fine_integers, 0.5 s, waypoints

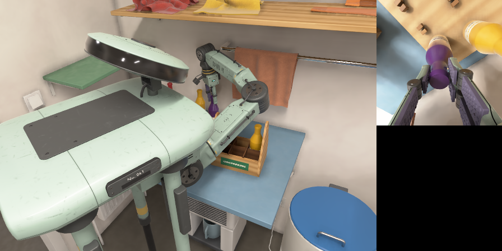R 662 309 167, 13 -5 -99, 33 94 0, 28. Base. Camera -157 -571 817, 49 67 -56, 78 -63 -6
66191,30892,16710,5021,29611,-369,2779,0,0,0

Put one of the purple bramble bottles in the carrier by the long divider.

65501,30436,20482,5021,29605,-366,76,9,0,0
